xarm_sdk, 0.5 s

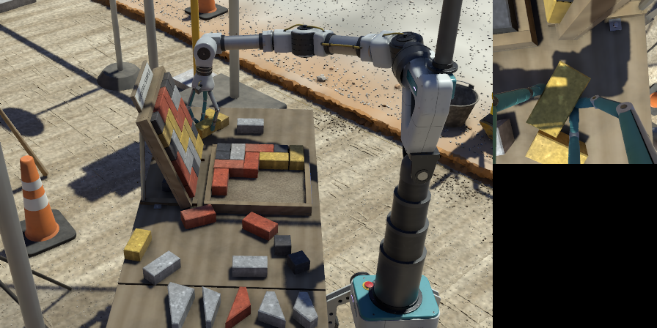R 708 -428 908, 9 9 -99, 73 -68 0, 31, tips 0 -56 200, 5 1 198, -4 1 198. Base. Camera 646 1798 2288, -4 -82 -58, -100 5 0
arm.set_servo_cartesian([708.5, -428.3, 908.1, 179.8, -7.0, 46.9])
arm.set_gripper_position(151)
arm.move_thumb(0.0, -56.0, 199.7)
arm.move_index(5.2, 1.1, 197.6)
arm.move_middle(-4.3, 1.1, 197.6)
base.move(0.0, 0.0, 0.0)

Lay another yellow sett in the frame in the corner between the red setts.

arm.set_servo_cartesian([653.4, -366.6, 966.0, 177.3, -4.3, 34.2])
arm.move_thumb(0.0, -33.4, 198.0)
arm.move_index(-6.1, -13.6, 190.0)
arm.move_middle(6.6, -14.6, 190.1)
base.move(0.0, -0.1, 0.0)
